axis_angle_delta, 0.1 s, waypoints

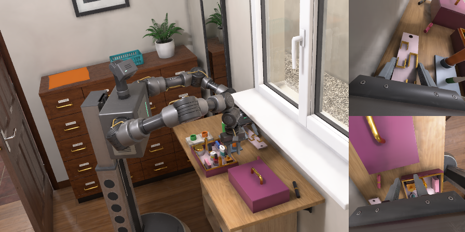R 589 -169 997, -1 0 -100, -93 -37 1, 36. L 695 156 888, 32 -72 -61, -91 -41 1, 57. Camera 603 -1687 2047, -16 87 -47, 98 10 -15

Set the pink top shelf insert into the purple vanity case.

right position: 7.7 -9.8 0.9; rotation: 0.03 -0.47 -0.88 0.7
left position: -3.6 6.4 3.2; rotation: -0.91 0.33 0.23 4.8; gripper: 4.8
